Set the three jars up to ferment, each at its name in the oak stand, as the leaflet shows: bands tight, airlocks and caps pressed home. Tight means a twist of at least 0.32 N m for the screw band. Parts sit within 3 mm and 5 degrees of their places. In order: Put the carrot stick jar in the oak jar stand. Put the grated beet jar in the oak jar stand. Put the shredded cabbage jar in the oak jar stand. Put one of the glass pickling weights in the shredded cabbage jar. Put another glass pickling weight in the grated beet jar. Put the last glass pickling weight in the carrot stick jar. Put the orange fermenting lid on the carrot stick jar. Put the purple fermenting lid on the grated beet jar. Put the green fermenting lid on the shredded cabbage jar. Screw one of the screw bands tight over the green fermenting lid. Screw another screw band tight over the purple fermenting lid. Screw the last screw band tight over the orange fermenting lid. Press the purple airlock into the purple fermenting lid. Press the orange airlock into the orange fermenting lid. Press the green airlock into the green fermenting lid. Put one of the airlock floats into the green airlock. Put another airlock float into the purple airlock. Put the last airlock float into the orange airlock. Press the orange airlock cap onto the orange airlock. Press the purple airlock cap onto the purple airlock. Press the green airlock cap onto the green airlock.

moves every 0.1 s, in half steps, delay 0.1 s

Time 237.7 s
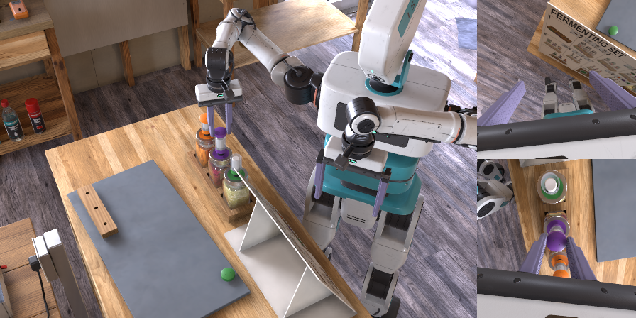C544 R483785584500600500402500478039e497733656 L560750479500600500409500542128e633700486

R500528500
R500532500
R500528500
R500520500
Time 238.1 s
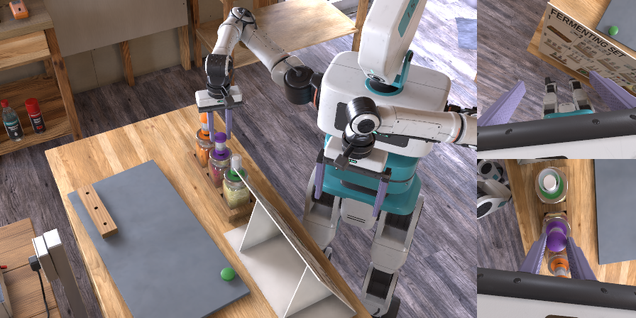C544 R483790584500600500402500478039e499733657 L560750479500600500409500542128e633700486

hold
hold
hold
hold
R500506500
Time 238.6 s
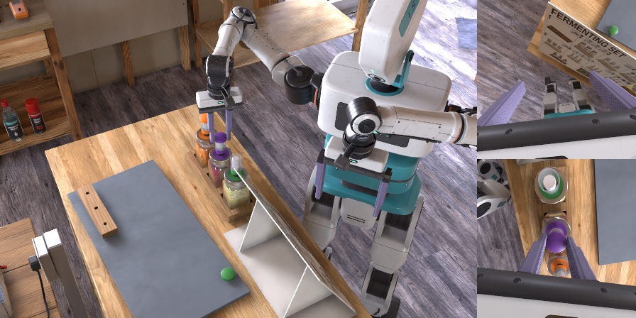C544 R483791584499600500402499478039e499733657 L560750479500600500409500542128e633700486

R500500500
R500498500
hold
hold
R500498500500500500514
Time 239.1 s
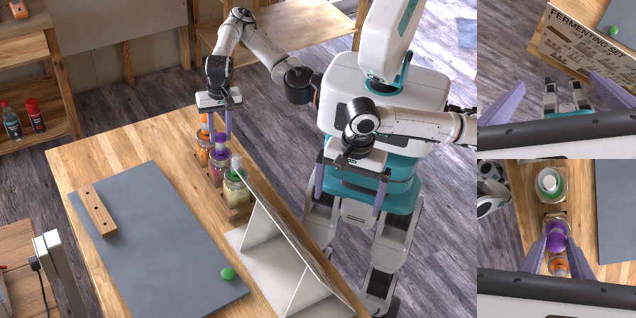C544 R483791584500600500402499478039e499733657 L560750479500600500409500542128e633701486

R500498500500500500513
hold
hold
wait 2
R500496500
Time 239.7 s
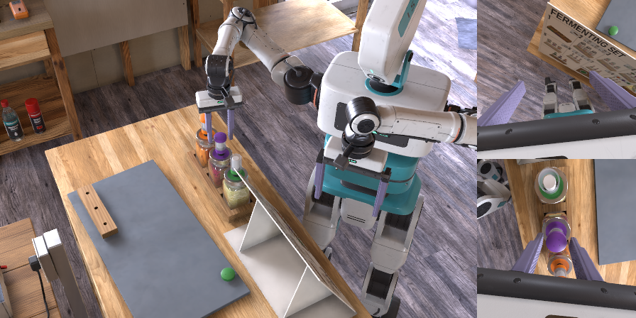C544 R483791584499600500402499478052e499733657 L560750479500600500409500542128e633700486

R500490500
R500480500
R500470500
R498462494500496498500
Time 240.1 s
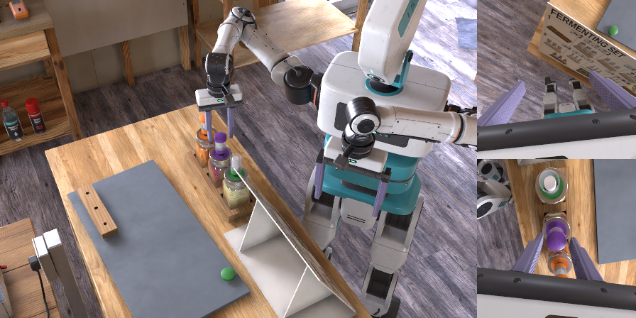C544 R483788584500600500402499478052e498733657 L560750479500600500409500542128e633700486

R495462482498492498500e481486481
R488474461498488500500e468482470
R483492441498486500500
R477506422496484498510
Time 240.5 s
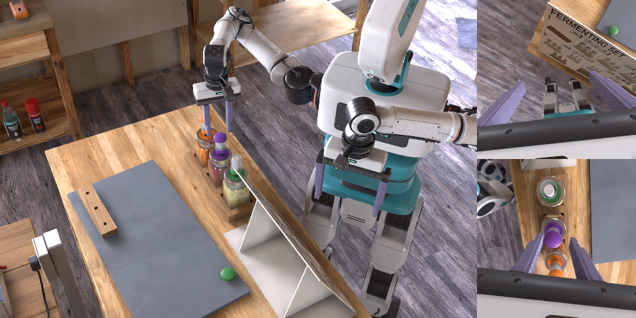C544 R481781580500600499404500473052e494730653 L560750479500600500409500542128e633701486

R471512410494484498500
R472518404494482500500
R472524404496482500500
R472530404496482500500
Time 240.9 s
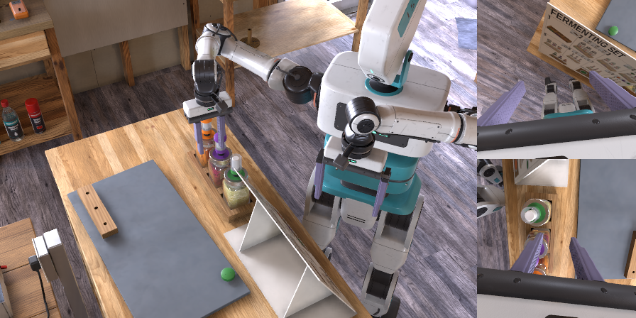C544 R476783561502600496408500461062e477737636 L560750479500600500409500542128e633700486

R472532406494482500500
R474534406494482500500
R474534406494482500500
R478534406496482500500e487536411
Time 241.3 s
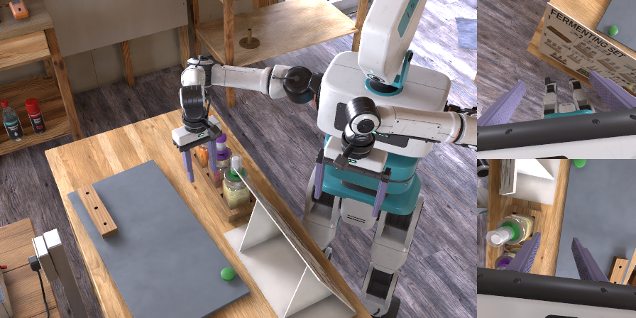C544 R470790540505600493414501448062e467753614 L560750479500600500409500542128e633700486

R488534405496480500500e493518417
R506532406494480500500e498512428
R525532409494482500500e502512430
R541530414494482500500
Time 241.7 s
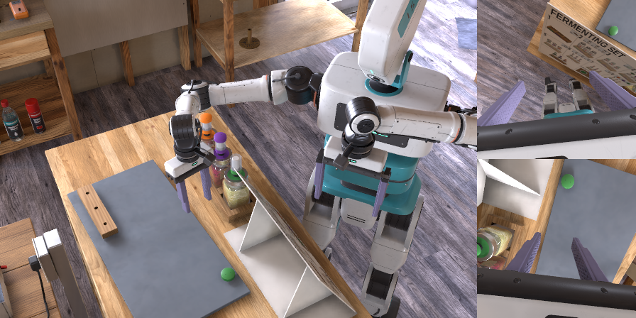C544 R468798520508599492423501436062e466759595 L560750479500600500409500542128e633700486

R553530417494482498500
R559530421494482498500
R561528423496482498500
R552524435496484498500
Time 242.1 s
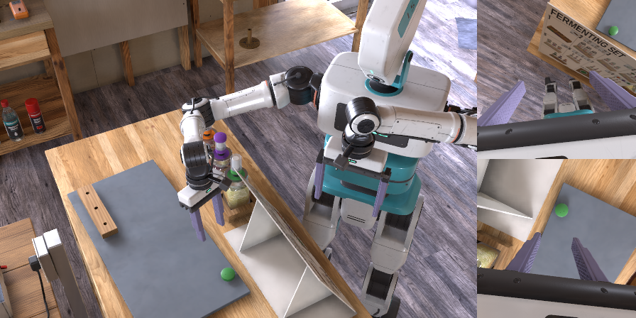C544 R479804502512599490432501426062e468764579 L560750479500600500409500542128e633701486

R539518452496488498500
R522510473
R509502490
R502500498
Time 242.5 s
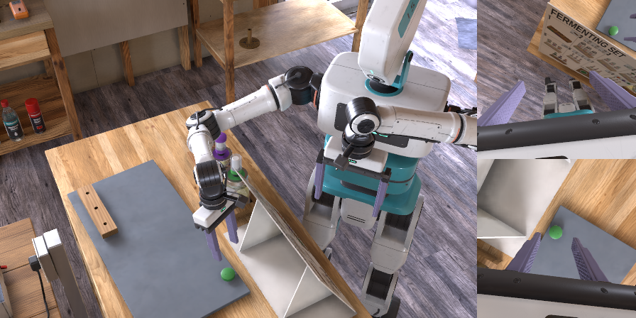C544 R488809491514599490439500421062e472766569 L560750479500600500409500542128e633701486

hold
hold
Re496488504
Re492474508
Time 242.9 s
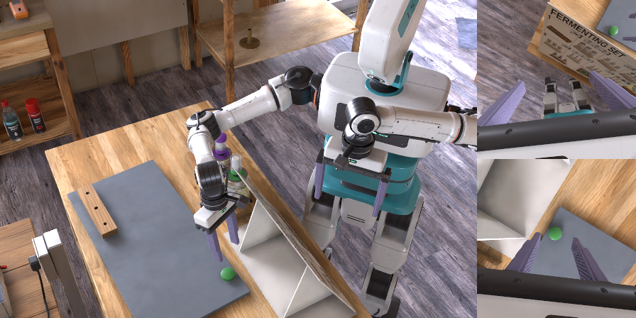C544 R488809490514598489439500421062e472766568 L560750479500600500409500542128e633701486

Re489464509
Re489460511
Re492462508
Re494464506
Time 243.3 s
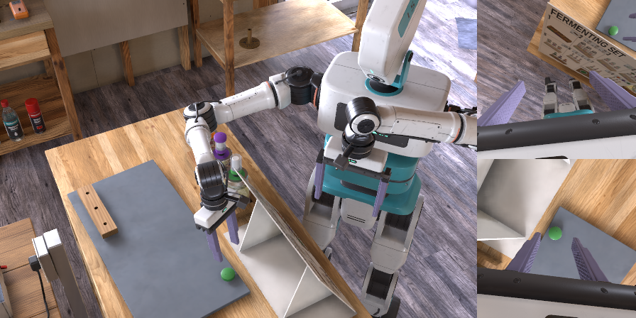C544 R488809490514598489439500421062e470759570 L560750479500600500409500542128e633701486

Re496462506
Re496462506
hold
Re500488502
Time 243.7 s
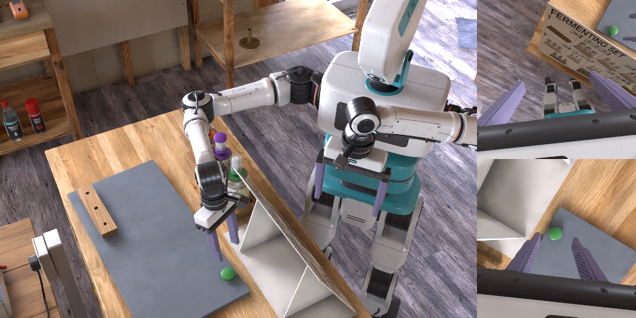C544 R488809491514599489439500421062e468751571 L560750479500600500409500542128e633700486

hold
hold
hold
R500502500500498500492
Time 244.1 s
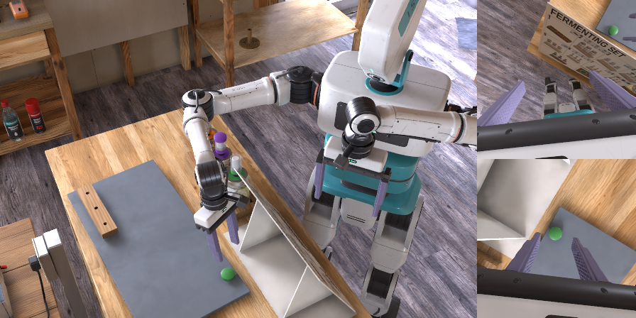C544 R488809490514598489439500421062e468749572 L560750479500600500409500542128e633700486

R500514500
R500528500500500500500
R500544500
R500554500
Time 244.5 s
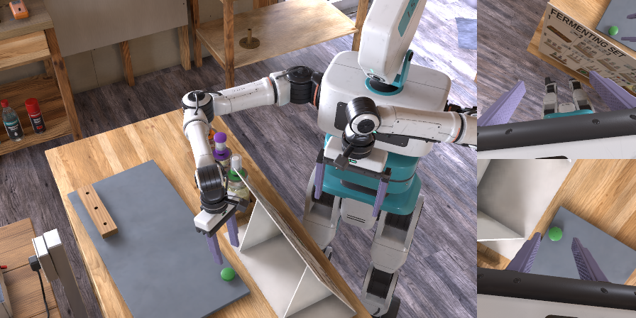C544 R488813490514598489439500420055e468750572 L560750479500600500409500542128e633700486

R502560500
R500564500
R500568500
R500568500
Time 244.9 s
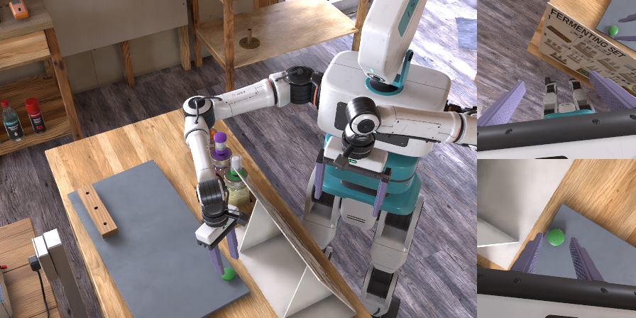C544 R488826490514598490440500420054e469755572 L560750479500600500409500542128e633700486

R500552500
R500532500
R500514500
hold
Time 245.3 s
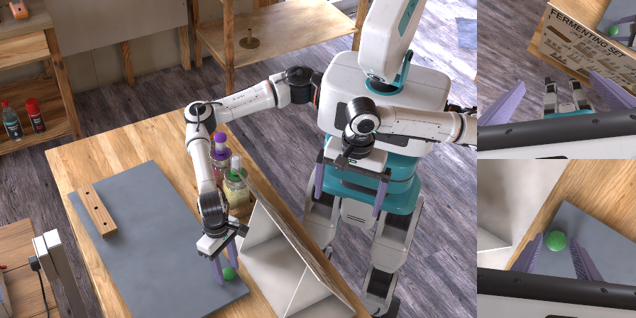C544 R488836491514598490439500420054e469760572 L560750479500600500409500542128e633700486

R500500500
R500500500500500500460
R500500500500500500460
R500500500500500500460
hold
R500500500500500500461
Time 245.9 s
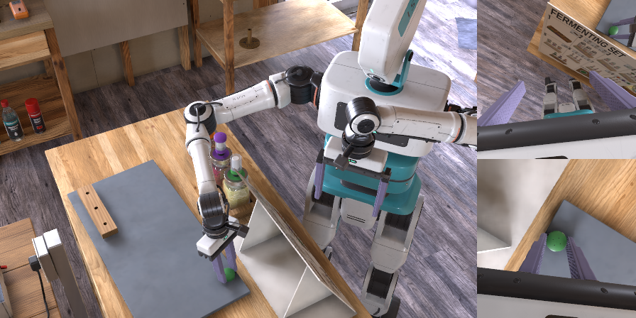C544 R488837490514598489439500420039e469760572 L560750479500600500409500542128e633700486

hold
R500498500
R500488500
R500478500
R500476500
R500478500
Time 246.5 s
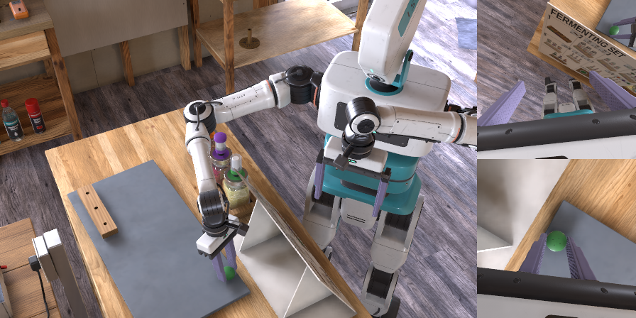C544 R488834491514598489439500420039e469759572 L560750479500600500409500542128e633700486

R500486500
hold
hold
R491490512
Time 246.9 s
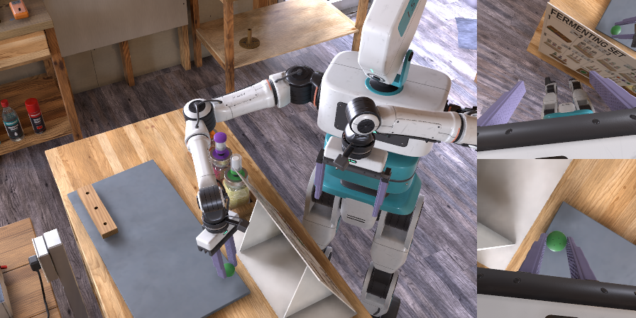C544 R488831491514598489439500420039e469758572 L560750479500600500409500542128e633700486

R482478529
R469462548
R458450564
R452446569
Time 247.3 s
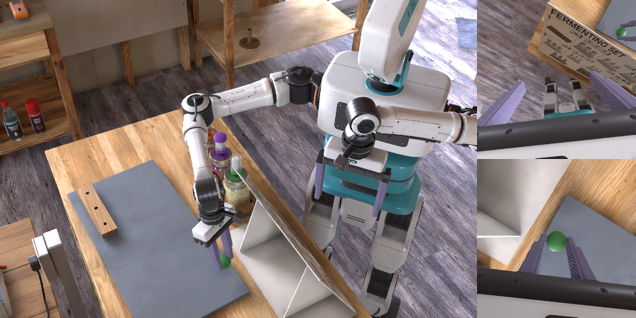C544 R484826496513598489439499420039e467756579 L560750479500600500409500542128e633700486

R454446571
R456444571
R462442574
R474440575
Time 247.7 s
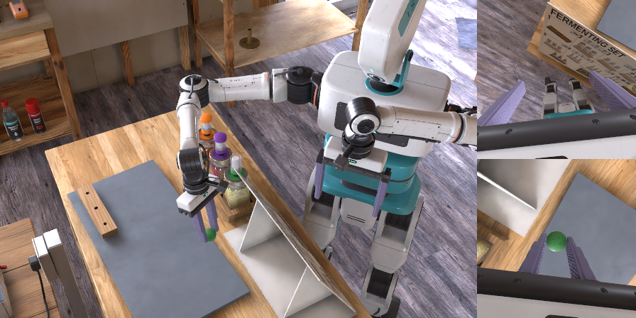C544 R474814512514598489439499420039e465751595 L560750479500600500409500542128e633700486

R489440576
R512440573
R528440572
R538438570
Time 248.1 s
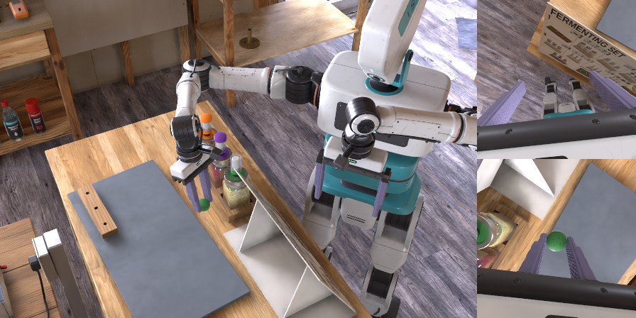C544 R472801528513598488439499420039e466748610 L560750479500600500409500542128e633700486

R542438571
R548442569
R554450569
R560470572e521506551
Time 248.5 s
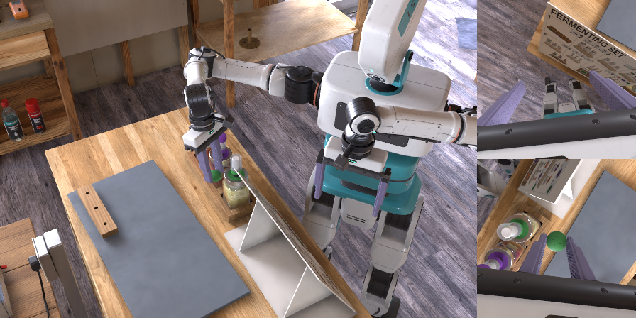C544 R481787544513598488439499420039e470746623 L560750479500600500409500542128e633700486

R562488572e525512554
R551498557e521510543
R534502538e516506531
R517502517
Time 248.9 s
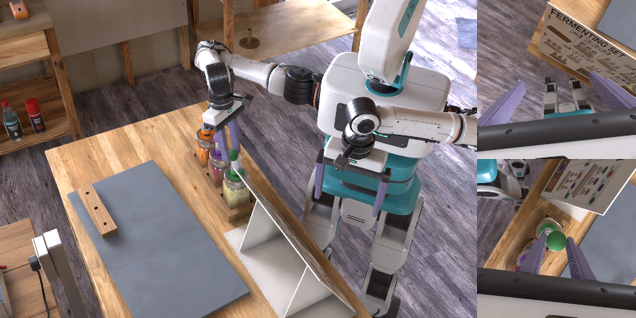C544 R493783559513599489439499420039e475748634 L560750479500600500409500542128e633701486

R506500504
hold
hold
R500508500
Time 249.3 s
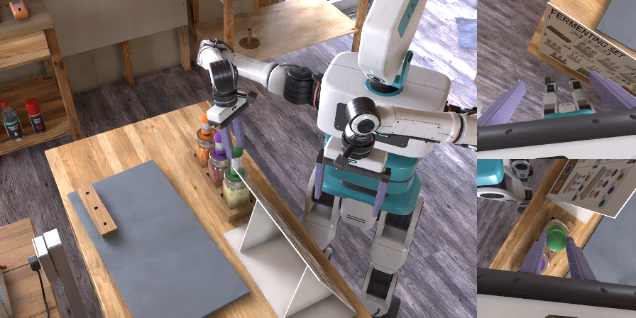C544 R495783561514598489439500420039e477748636 L560750479500600500409500542128e633701486

R500516500
R500524500
R498528500
R498530500
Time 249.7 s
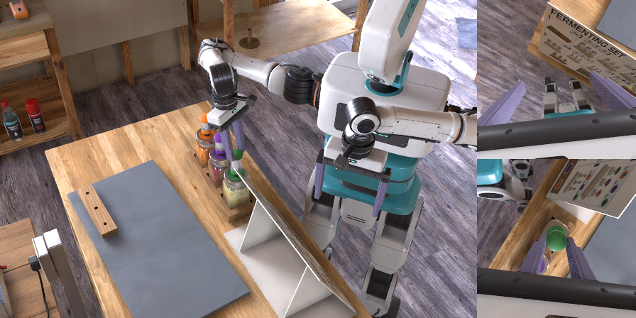C544 R495787561514598490440500420039e477748637 L560750479500600500409500542128e633701486

R500530500
R500522500
hold
hold
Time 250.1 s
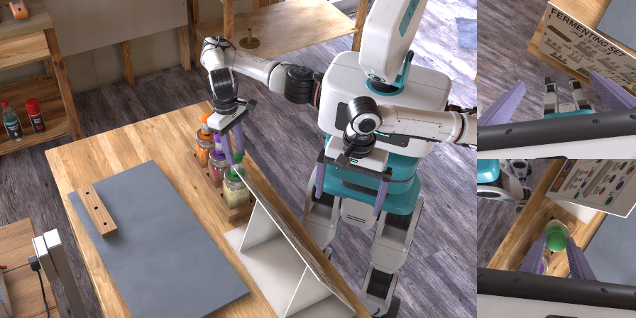C544 R495790561514598489439499421040e479748639 L561750479500600500409500542128e633701486

hold
hold
R500506500
R500500500
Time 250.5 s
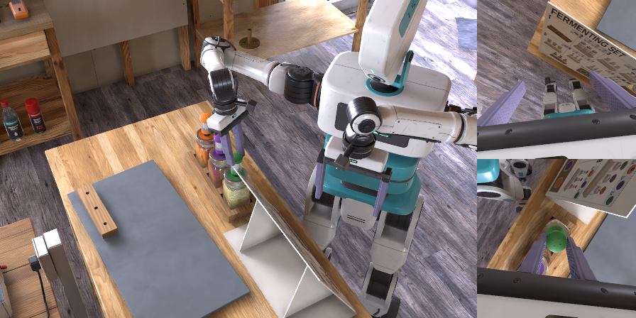C544 R495791561514598489439500420039e479748639 L560750479500600500409500542128e633701486

R500498500
hold
hold
R500498500500500500514
R500498500500500500513
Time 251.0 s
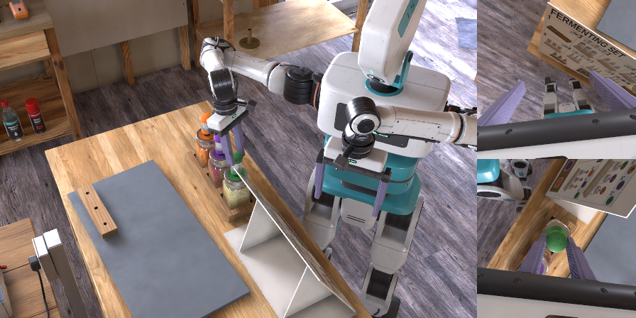C544 R495791561514598489439500420039e479748639 L560750479500600500409500542128e633701486

hold
hold
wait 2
R500498500
R500490500
